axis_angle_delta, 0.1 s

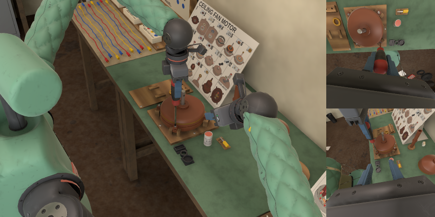R 576 -97 244, 2 77 -64, 100 -2 0, 46. L 547 89 210, 1 1 -100, -30 -95 -1, 29. Camera 59 -757 963, 35 68 -65, 89 -46 -1

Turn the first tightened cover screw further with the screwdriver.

right position: 0.0 0.0 0.0
left position: 0.0 0.0 -0.3; rotation: -0.02 0.00 -1.00 29.5; gripper: 0.0
